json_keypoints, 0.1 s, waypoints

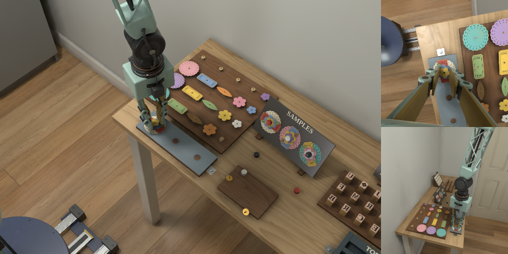R 622 -244 49, 0 0 -100, 95 -31 0, 28. Base. Camera 75 -903 1185, 43 40 -81, 67 -74 -1
{"arm": {"points": [621.5, -244.8, 168.5, 598.8, -236.7, 48.5, 644.4, -251.9, 48.5]}, "base": [0.0, 0.0, 0.000]}

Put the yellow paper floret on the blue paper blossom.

{"arm": {"points": [621.0, -244.3, 165.5, 600.0, -237.3, 45.4, 643.2, -251.3, 45.6]}, "base": [0.2, 0.0, 0.000]}
